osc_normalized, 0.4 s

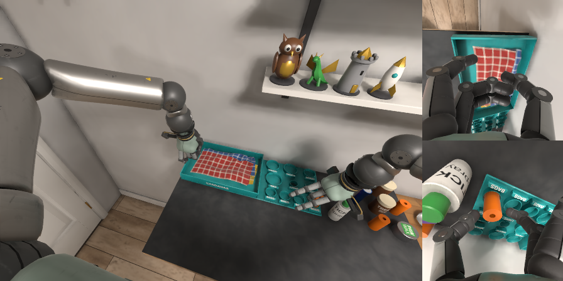R 561 -237 67, 20 13 -97, -50 87 1, 44, tips 0 -31 145, 23 101 130, 0 30 147, -23 102 129. L 578 241 116, 31 0 -95, 95 -1 31, 0, tips 0 22 137, 23 -32 146, 0 20 110, -23 20 110. Base. Camera 134 25 651, 69 22 -69, 31 -95 0

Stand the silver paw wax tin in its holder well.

[-0.055, -0.059, 0.292, 0.010, -0.027, 0.007, -0.07, 0.000, -0.050, 0.000, 0.000, 0.004, -0.006, 0.000, 0.054, 0.000, 0.000, 0.000, 0.000, 0.002, 0.002, -0.002, 0.000, 0.000, 0.000, 1.00, 0.000, 0.000, 0.000, 0.000, 0.000, 0.000, 0.000, 0.000, 0.000, 0.000, 0.000, 0.000, 0.000, 0.000, 0.000]
